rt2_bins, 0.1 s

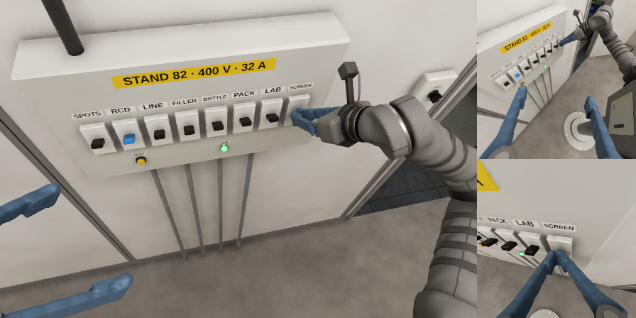R 533 -294 1255, 75 9 -65, 12 -99 0, 0. L 368 143 1426, 32 -67 -66, -94 -33 -12, 124. Camera 198 47 1769, 47 -27 -84, -44 -90 4

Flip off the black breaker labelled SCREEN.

0 128 128 128 128 128 128 255 128 128 128 128 128 128 0
